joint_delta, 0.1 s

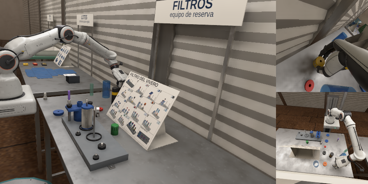R joints -19 62 55 -63 81 82, 801 117 38, -1 0 -100, 34 -94 -1, 38, tips 22 36 176, 34 97 178, 9 94 177, -14 58 85, -30 57 77. Torso joints 587. Base. Camera 83 -1154 507, 53 79 -29, 84 -53 9

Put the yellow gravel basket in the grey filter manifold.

R500483502497518486485t501517496i498490497m500492497r500501496l500501497 B500500500
